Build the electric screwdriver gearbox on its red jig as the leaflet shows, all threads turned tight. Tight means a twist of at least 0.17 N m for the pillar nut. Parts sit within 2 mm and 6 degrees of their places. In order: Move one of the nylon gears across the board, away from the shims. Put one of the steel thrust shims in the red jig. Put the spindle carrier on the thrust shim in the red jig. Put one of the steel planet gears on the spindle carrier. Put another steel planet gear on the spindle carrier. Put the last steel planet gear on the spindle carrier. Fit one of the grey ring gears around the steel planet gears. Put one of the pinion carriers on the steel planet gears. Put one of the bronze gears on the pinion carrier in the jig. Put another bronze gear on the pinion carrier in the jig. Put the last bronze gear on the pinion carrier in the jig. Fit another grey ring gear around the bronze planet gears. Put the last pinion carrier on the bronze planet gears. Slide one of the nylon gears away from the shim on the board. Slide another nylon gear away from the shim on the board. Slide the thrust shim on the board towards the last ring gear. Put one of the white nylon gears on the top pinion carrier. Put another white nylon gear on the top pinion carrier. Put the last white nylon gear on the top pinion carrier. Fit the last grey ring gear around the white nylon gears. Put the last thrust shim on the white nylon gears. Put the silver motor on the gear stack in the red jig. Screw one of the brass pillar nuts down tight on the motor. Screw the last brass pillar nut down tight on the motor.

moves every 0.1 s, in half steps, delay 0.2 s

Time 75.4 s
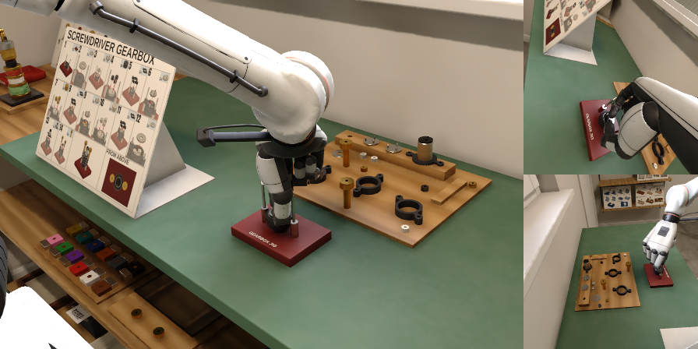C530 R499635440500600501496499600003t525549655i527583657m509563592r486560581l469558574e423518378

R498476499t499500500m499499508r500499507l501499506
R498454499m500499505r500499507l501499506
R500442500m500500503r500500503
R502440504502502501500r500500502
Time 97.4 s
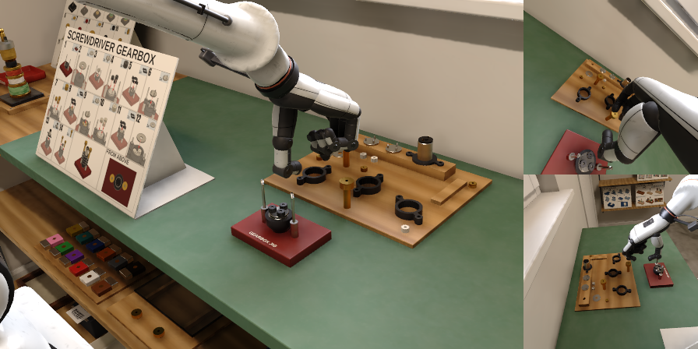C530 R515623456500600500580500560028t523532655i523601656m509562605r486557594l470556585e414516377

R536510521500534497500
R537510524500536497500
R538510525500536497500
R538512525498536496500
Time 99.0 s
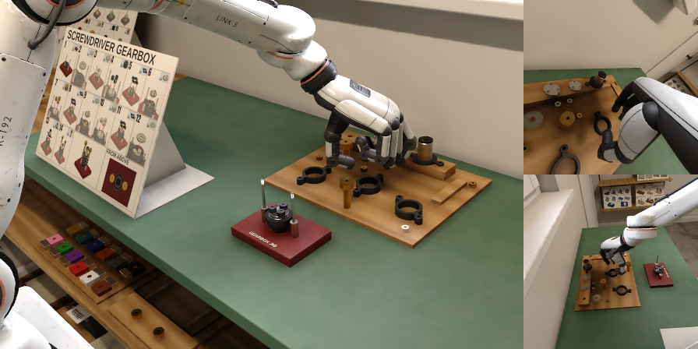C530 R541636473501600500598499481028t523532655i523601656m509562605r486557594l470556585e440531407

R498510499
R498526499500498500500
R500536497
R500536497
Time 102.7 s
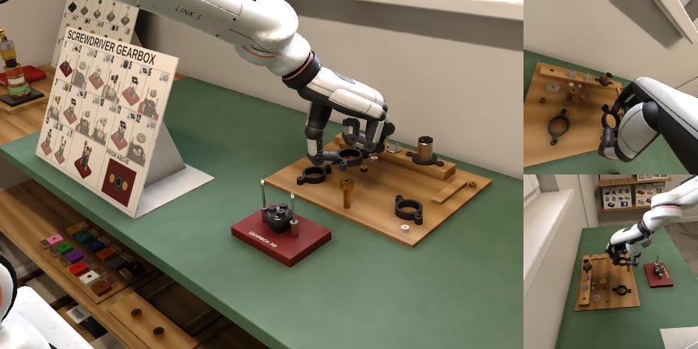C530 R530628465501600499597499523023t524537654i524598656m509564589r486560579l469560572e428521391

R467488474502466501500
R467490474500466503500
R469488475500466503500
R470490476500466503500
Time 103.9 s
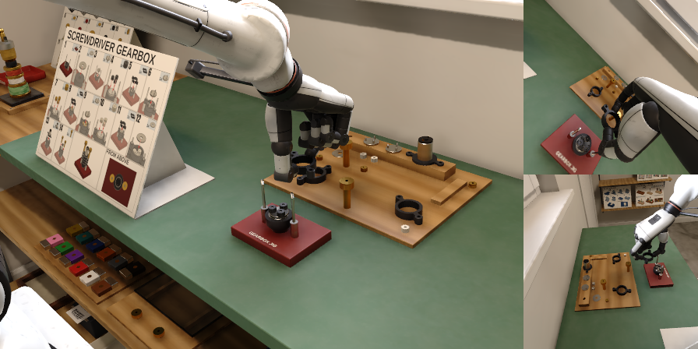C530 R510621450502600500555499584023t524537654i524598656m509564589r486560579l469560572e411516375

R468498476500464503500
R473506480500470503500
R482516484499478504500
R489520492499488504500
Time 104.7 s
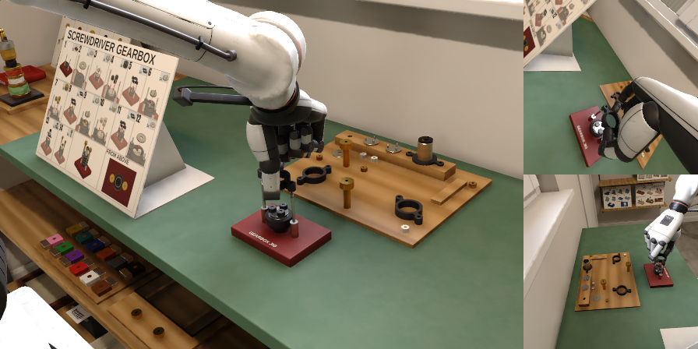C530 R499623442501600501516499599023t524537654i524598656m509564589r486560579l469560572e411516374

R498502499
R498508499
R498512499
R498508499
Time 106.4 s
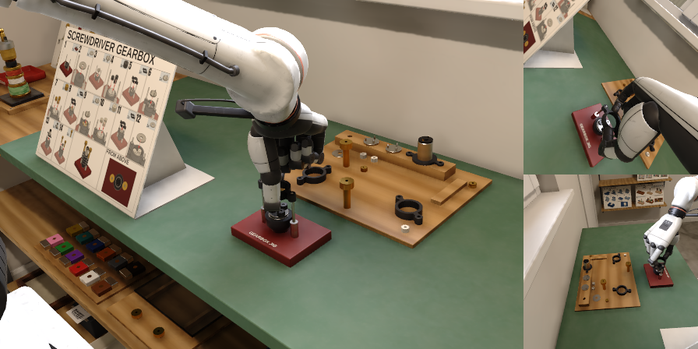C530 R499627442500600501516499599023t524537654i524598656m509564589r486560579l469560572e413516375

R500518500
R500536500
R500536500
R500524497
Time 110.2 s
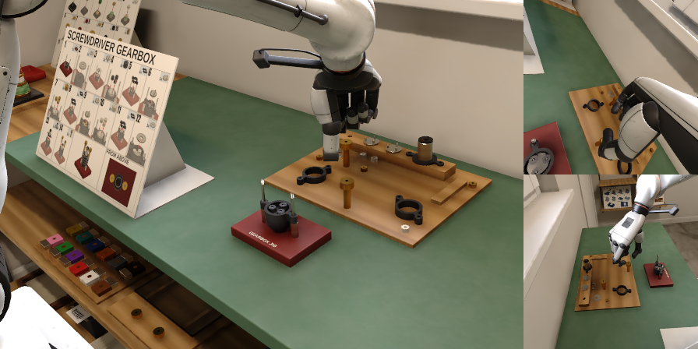C530 R525622468499600500516501599022t523535655i524595657m509562605r486557594l470555585e437523388

R573510573t500499500i500498500
R571510572t501502499i501495499m500500497r500501498l501501498
R571512572t501500500i500499500m500501500r499500500l500501500
R566516565t500502500m500500501r500500501l500500501
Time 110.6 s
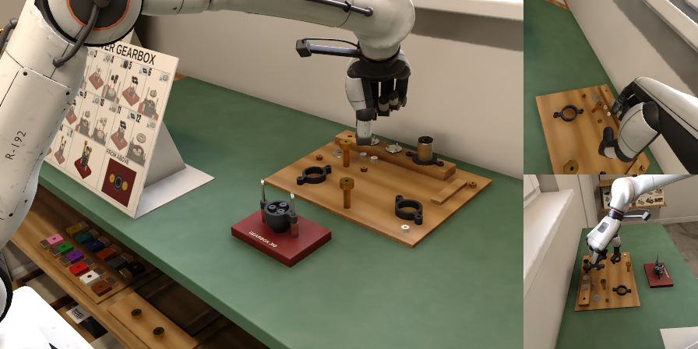C530 R541624484499600499516501599018t524538654i524593657m509562605r486557594l470555585e453535399

R561522562504498498500t500501501m500500502
R546528546
R527530527
R513520512
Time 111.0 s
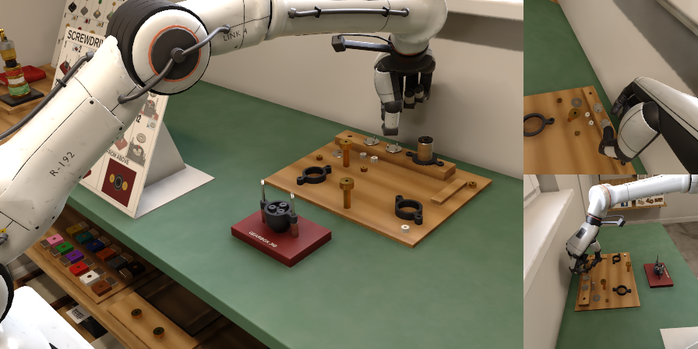C530 R555628498498600500515501599016t524540655i524593657m509562605r486557594l470555585e467554410

hold
hold
hold
R500514500
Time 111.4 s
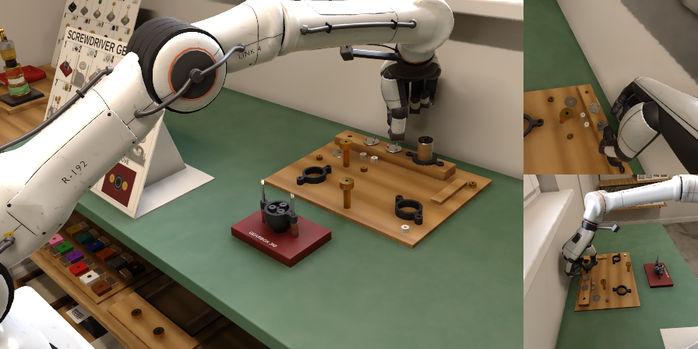C530 R558632500499600501515499599016t524540655i524593657m509562605r486557594l470555585e471561412

R500530500
R497538500
R498532499
R498526499
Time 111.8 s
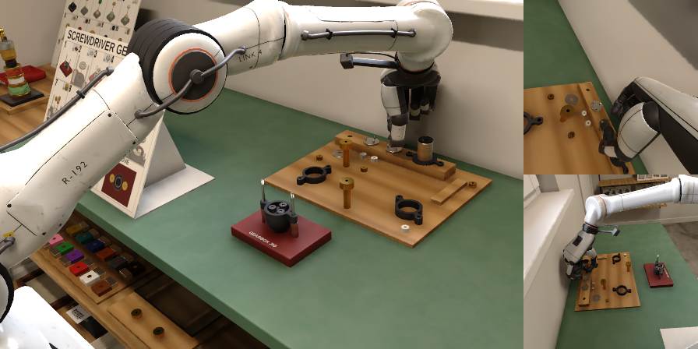C530 R558636501500600501515499599016t524540655i524593657m509562605r486557594l470555585e471561412

R498518499
hold
R498502499
hold
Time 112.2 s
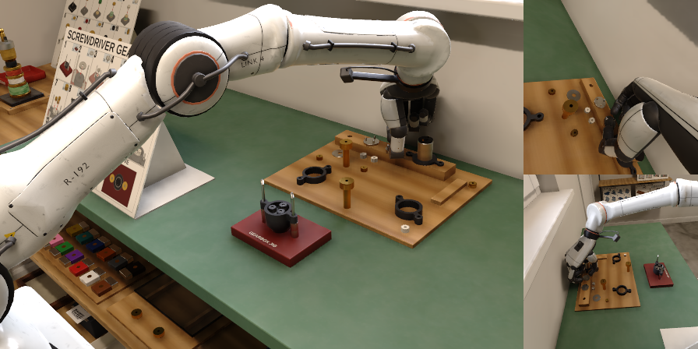C530 R558642501500600501515499599016t524540655i524593657m509562605r486557594l470555585e471562413

Rt500503500i500497500
Rt500505500i500495500
Rt500505500i501495500
Rt500500499i501495500
R498498499t500498500i500498500
Rt500500499i500498499m500500499r500500499l500500499
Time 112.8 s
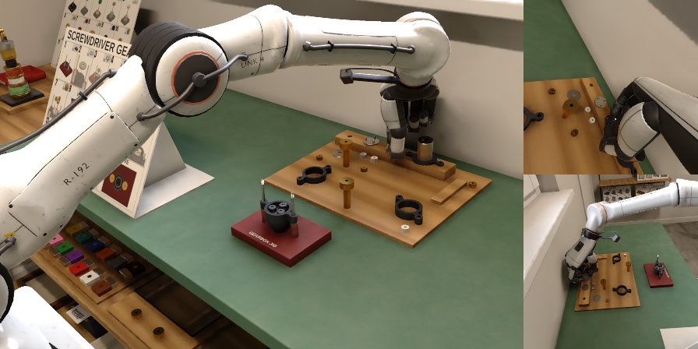C530 R558642501500600501515499599011t524543655i525589657m509562605r486557594l470555585e471562413

Rt500504498i500497498m500500496r500500496l500500496
Rm500500495l501500496
R498496499t501505498i501495498m500500495r500500496l501501496
R498490499t501505499i501496499m500500495r500500496l501501496
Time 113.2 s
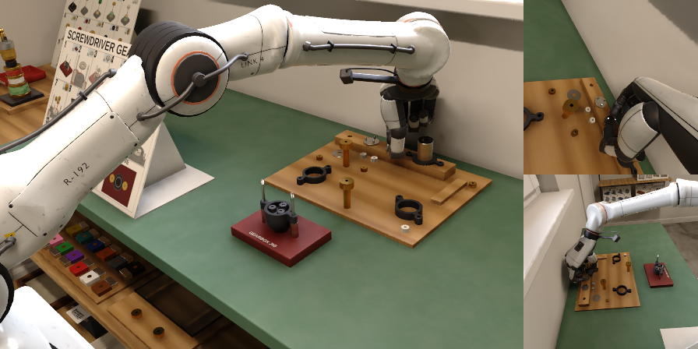C530 R558642501500600501515499599012t524542655i525588656m509562604r486557593l470556583e471562413

R498482499t501503499i501497499m500500496r500500496
R500478497i500497499m500501496r499501496l500501497
R500476497m500501498
R498472499m500501500r499502499
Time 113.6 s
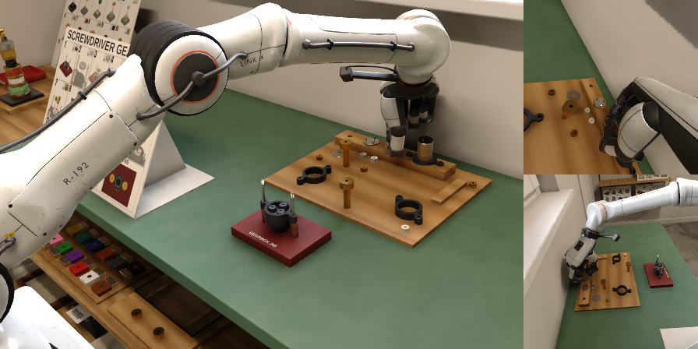C530 R558640501500600501515499599012t524542655i525588657m509562597r486557587l470557578e471562413

R498468499
R498476499
Rt500503499m500499501r500500501l501500501
hold
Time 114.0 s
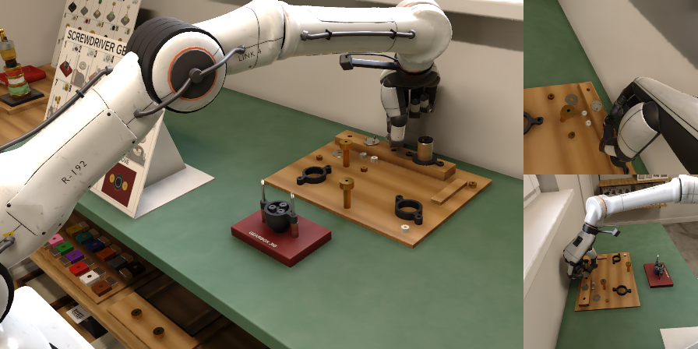C530 R558635501500600501515499599012t525542655i525588657m509563595r486558585l470557577e471561412

hold
R485482487
R468466469
R450458449
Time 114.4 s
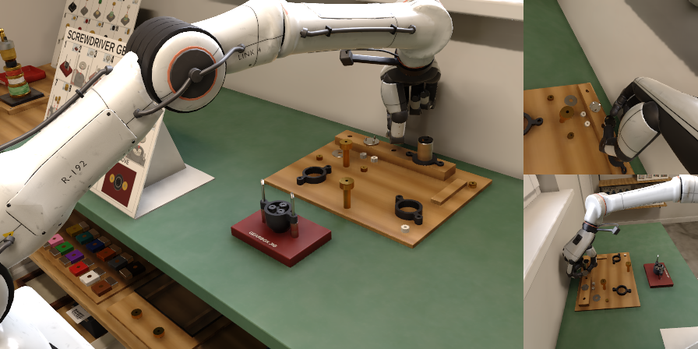C530 R558634501500600501515499599012t525542655i525588657m509562596r486558586l470557577e471561412

R437468437i501496498
R427476430t500504499m500501499r500501498l500500499
R421478425497500500500i501495498m500501497r500501497l500500498
R422480423t500505498m500501496r500501497l500501497
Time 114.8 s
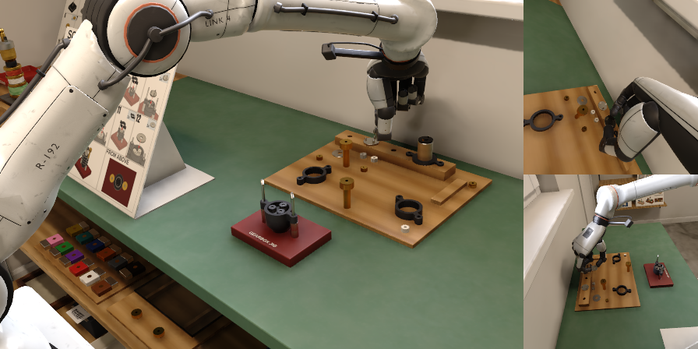C530 R549627491501600502515498599012t524542655i525588657m509562596r486558586l470557577e461544405

R422482423m500500496r500501497
R420482422m500501497r500501497l500501498
R422482423498500503500m500501497l500501498
R422484423r499501498
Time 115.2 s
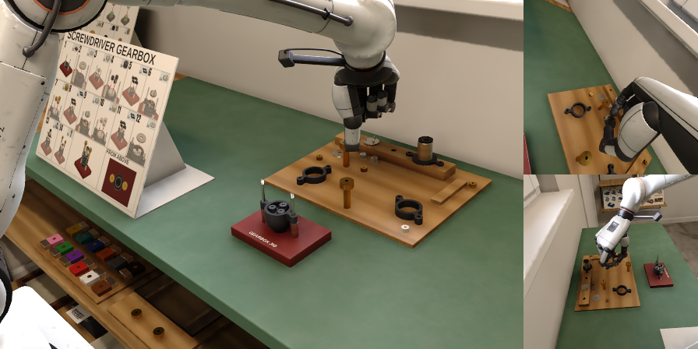C530 R532623475502600502516498599012t524542655i525588657m509563592r486560583l469558575e444528393

R422484423
R424486425
R424488425
R432498433
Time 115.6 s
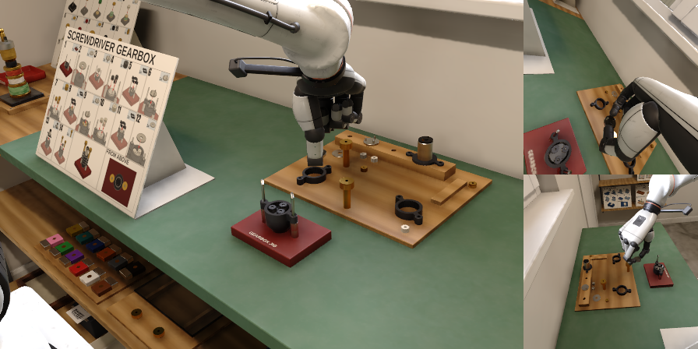C530 R515620458502600502516498599013t524542655i525588657m509564589r485560580l469559573e427519382

R447510447
R468528466
R486544485
R498550499r500501499
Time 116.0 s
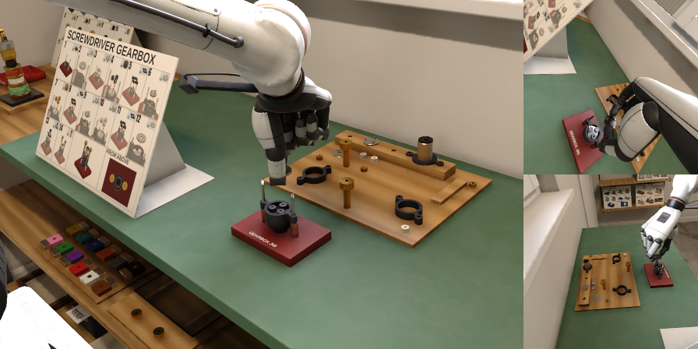C530 R500620444502600502516498599013t524542655i525588657m509564589r485561580l469559573e411516374

R502546501t500503499i500497499m500500501r500500501l501499501
R500530500m500499503r500499502l501499502
Rt500504498i500496498
Rt500504499
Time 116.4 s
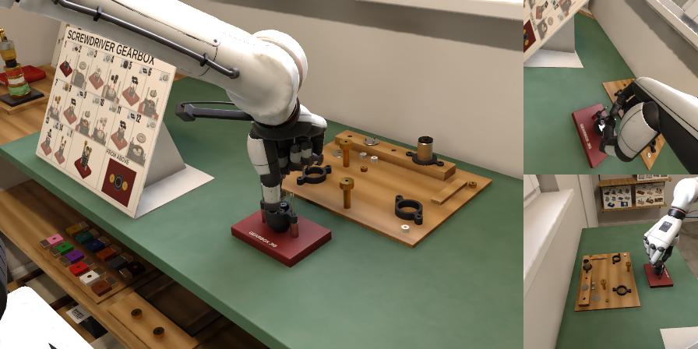C530 R499630443500600501516499599013t524542655i525588657m509564590r485561580l469559573e415516375

Rt500503499i500497499m500500502r500500502l501499501
Rm500499503l501499502
R500500500r500499502l501499502
Rm500500502r500499502l501500502
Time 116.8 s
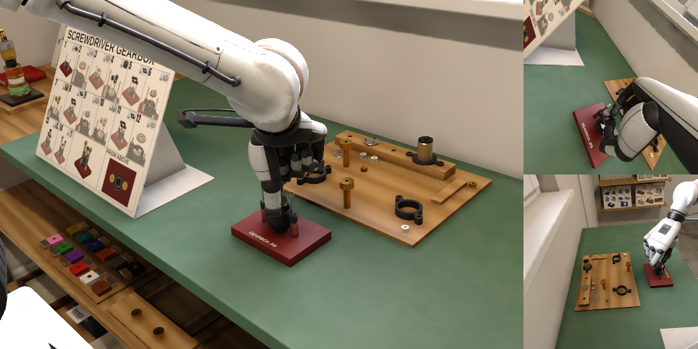C530 R499631443500600501516499599012t524542655i525588657m509563593r486560582l469558575e415516375

R500504500
R501510498
R501512498
R498510499
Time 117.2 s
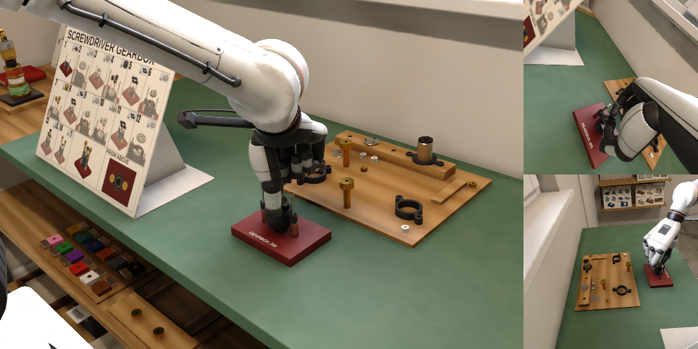C530 R499632443500600501516499599012t524542655i525588657m509562596r486559585l470557577e416516376

hold
hold
hold
Rm500500501
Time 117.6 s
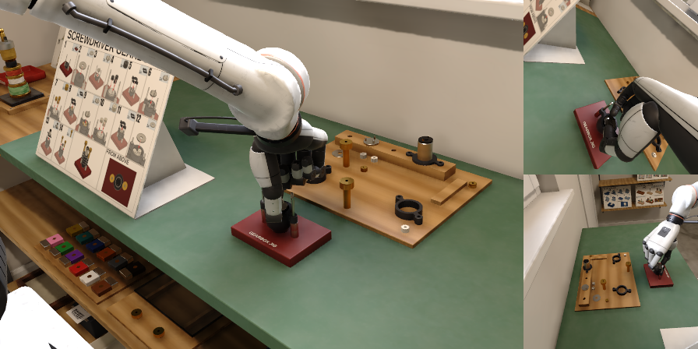C530 R499634443500600501516499599012t524542655i525588657m509563596r486559586l470557577e417517376

Rt500501500i500499500
Rt500499500i500501500m500500499
Rm500500499
Rt500498500i500502500
Rt500498500i499505500m500500504r500499503l500499502
Rt500499500i499504500m500499507r500500503l500498504
Rm500499507r500501504l500499505
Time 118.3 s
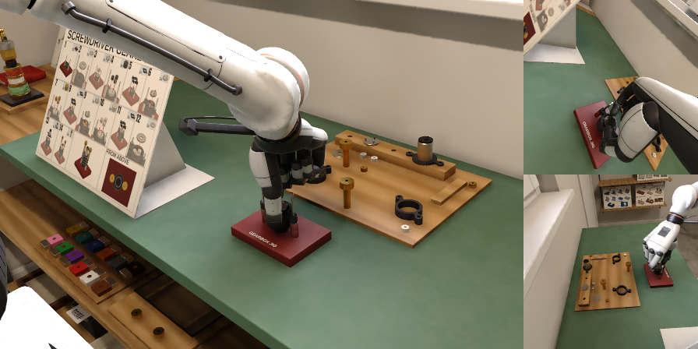C530 R499634443500600501516499599014t524541655i525589657m509563595r486559586l470557577e417517376

Rt500501500m500500505r500500503l501499503
R501482498r500500503l501500503
R501460498m500500502
R500444500r500499502
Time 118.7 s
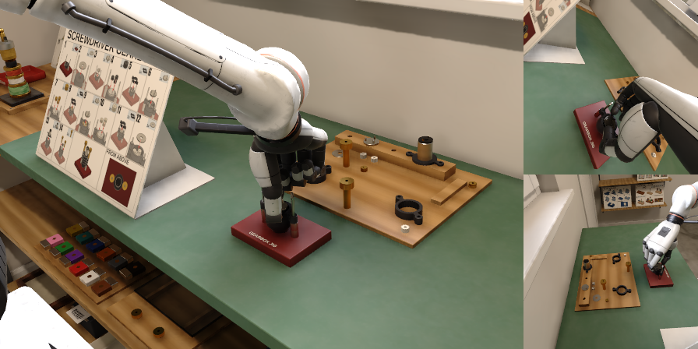C530 R499634443500600501516499599016t524540655i524593657m509562604r486558591l470555583e417517376

R500444503l500500501
R517454520502498501500r500499502
R536472539502496501500t500501499i500497499
R555490560499494502500t501505500i501494500
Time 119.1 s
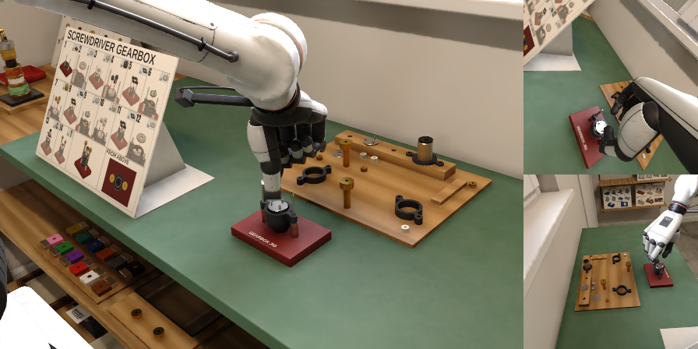C530 R499622443501600501516499599015t524541655i524593657m509561605r486557593l470555584e412516374

R564500571499492502500i501494500
R569508575500490500500
R571512576501492498500t500502500
R570514578504492498500t500499499i500498499r500500499l501500499
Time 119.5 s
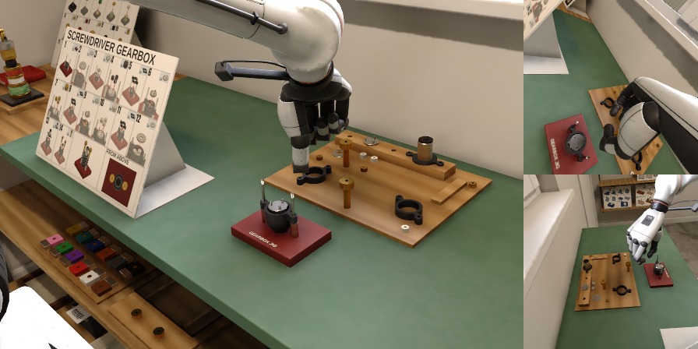C530 R512620457499600500511500599008t525545655i525588657m509561605r486557594l470555585e425518381

R568514577504492498500t500498500i500500499r499500500l501500500
R567514574502492497500t500501500r499500500
R566518573502492497500r500500501
R562528568504492498500
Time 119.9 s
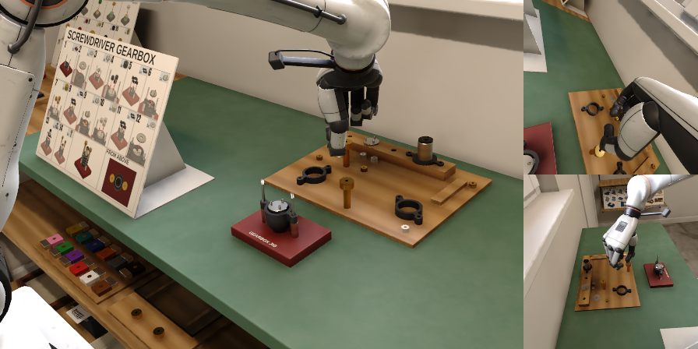C530 R527623474499600500504501600008t525544655i525587656m509561605r486557594l470555584e444527392

R557540564504494498500
R540546544504496498500
R519544521
R508528506504500495500
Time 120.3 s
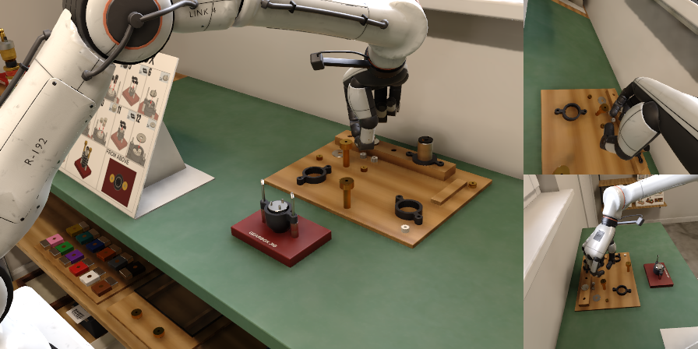C530 R540631488498600499498501600006t525547655i525587656m509561605r486557594l470555585e459542403

R502510501
hold
hold
R498514499
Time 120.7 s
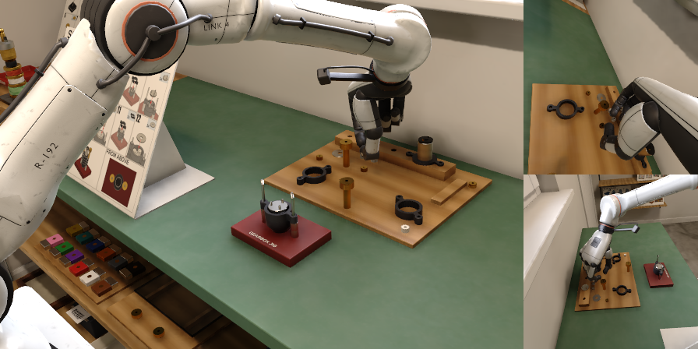C530 R542636490500600500497500600006t525547655i525587656m509561605r486557594l470555585e462546406

R497530500
R497540500
R498534499
R498524499
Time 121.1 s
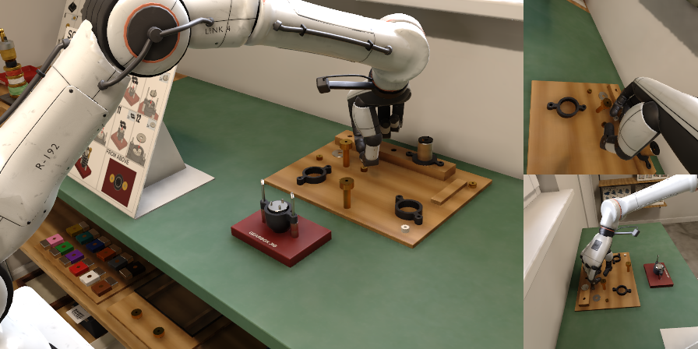C530 R542640490500600501498499600006t525547655i525587656m509561605r486557594l470555585e463547406

R498516499
R498508499
hold
hold
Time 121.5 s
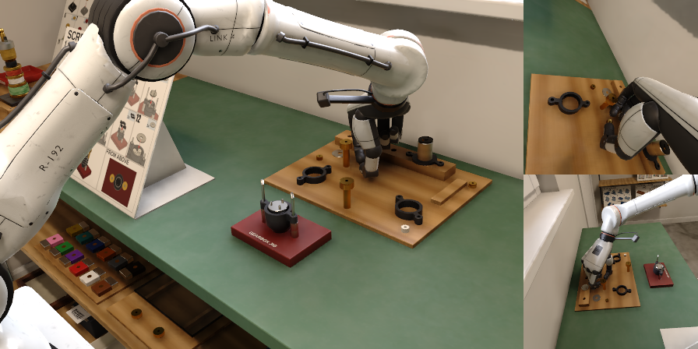C530 R542645490500600501498499600006t525547655i525587656m509561605r486557594l470555585e464548407

R497498498
R497500498t500502500i500498501
R497500498t499504500i500496501
Ri500495500
Rt500504500i501494500
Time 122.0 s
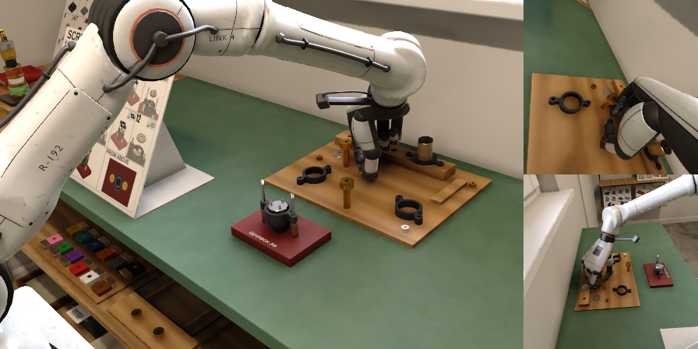C530 R542646490500600501498499600006t525547655i525587656m509561605r486557594l470555585e464548407

Rt500503500i501494500
Rt500503500i500495500
Rt500503500i500494500
Rt500500499i500498498r500500499
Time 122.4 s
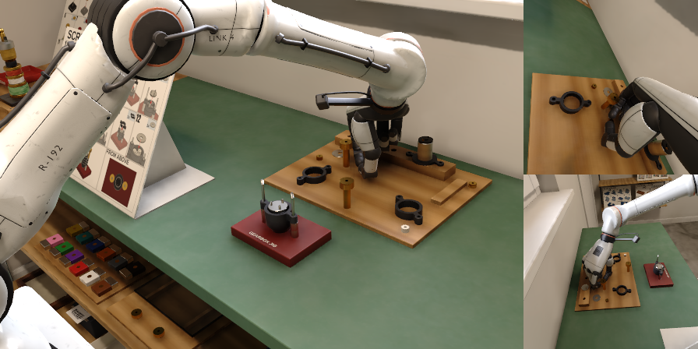C530 R541646490500600501498499600000t524552655i526580657m509561605r486557594l470555585e464548407

Rt501501498i501497497m500501497r500500496l500501497
Rm500500496l500500496
Rt501504499i501497499m500500495r500500496
R498488499t500504499m500500496r500501496l500501497
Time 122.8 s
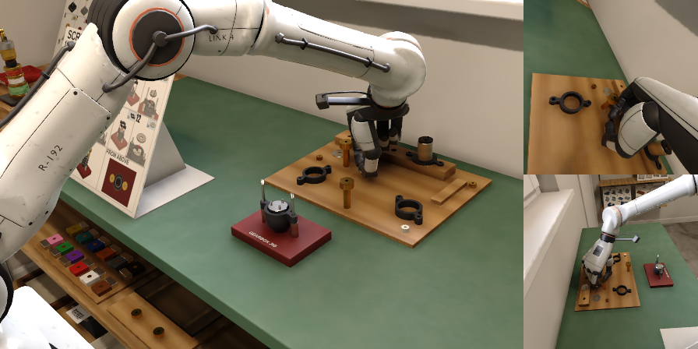C530 R541646490500600501498499600000t524551655i526579657m509562604r486557593l470556584e464548407

R498478499
R500466500m500500498r500501497l501501498
R498462499
R498472499
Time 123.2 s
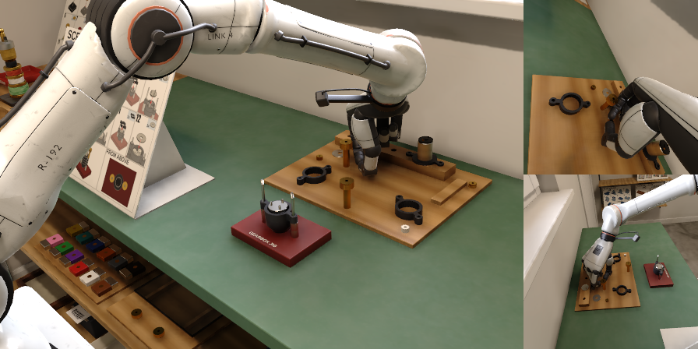C530 R541645490500600501498499600000t524552655i527579657m509562599r486558588l469556580e463547406

hold
hold
hold
hold
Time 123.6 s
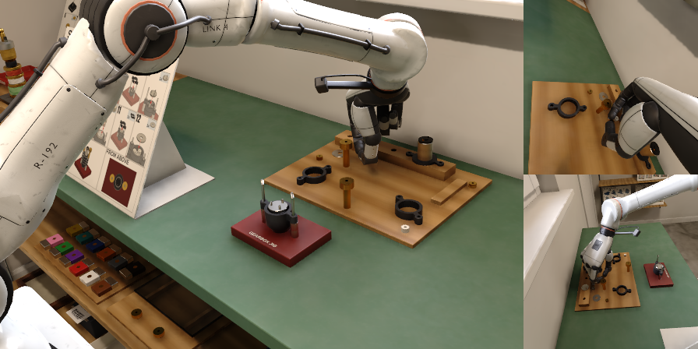C530 R541639490500600501498499600000t524552655i527579657m509562598r486558586l470557578e462546406

R498472496t501504498i500496498m500500499l500500499
R493446490m500501498r500501498
R480422476t501505498i500495498m500501497r499501497l500501498
R466418458m500501497l500501498
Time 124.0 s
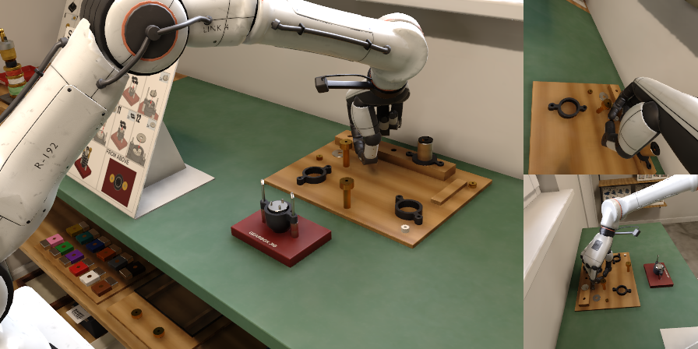C530 R541638490500600501498499600000t524552655i526579657m509562597r486558586l470557578e462546406

R450432439i501495498m500500497r500501498
R440454426t501506497i501494497m500500497r500501498l501501498
R433474419t501507497m500500497r500501497l501501497
R431486415498498503500t501508497i501493497m500501497r500501497
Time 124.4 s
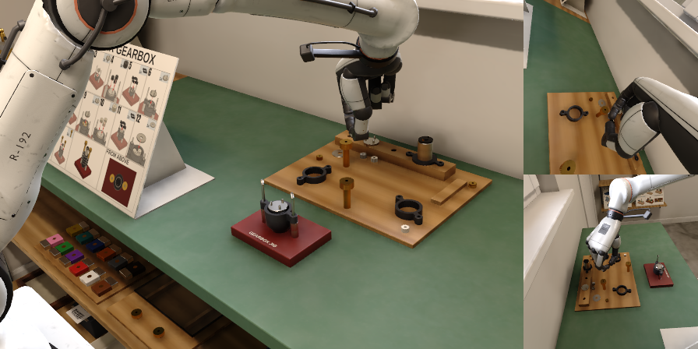C530 R535622482501600501498499600000t524552655i526579658m509563594r486559583l469558576e453534398

R428494413t501508496i501492496r500501498l500500498
R428496415498498503500t502509496i502491495l500500499
R431498415r499501499
R432500416498498503500m500500499
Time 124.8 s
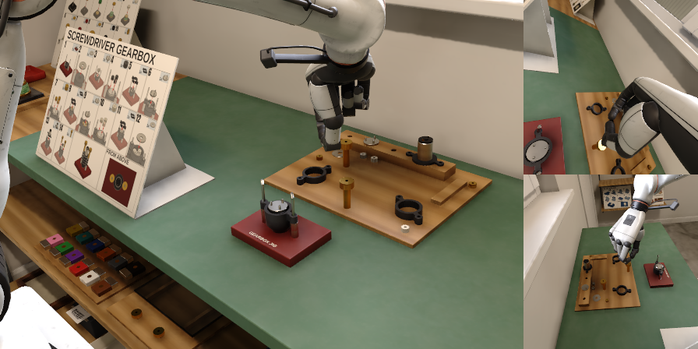C530 R522618466501600502497498600000t524552655i526579658m510564590r486560580l469559573e437523387

R434506420t501509496
R440514429
R458528449
R477540474
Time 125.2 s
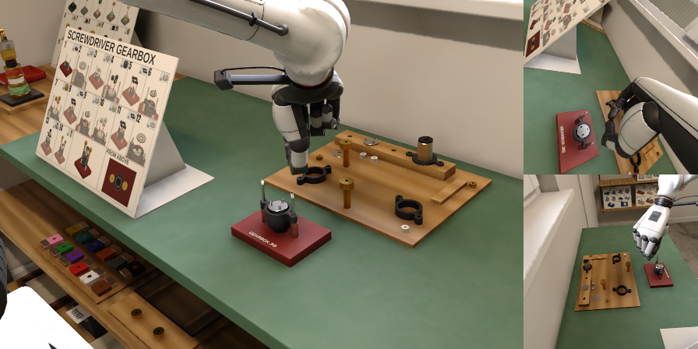C530 R506618447502600502497498600000t524552655i526578658m510564589r485561580l469559572e422517378

R491546489
R498542496t501507497i501494497
R498526499t501505498i500495498m500500501
R498508499m500500502r500500501l501500501
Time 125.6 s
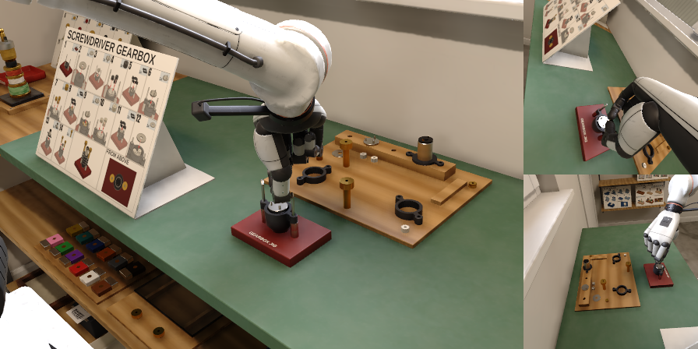C530 R499626440500600502497498600000t524552655i526578658m510564589r485561580l469559572e418517376

Ri501495497
Rr500500501
Rm500499502r500500501l501499501
R500500500t501508496i501493496m500500501
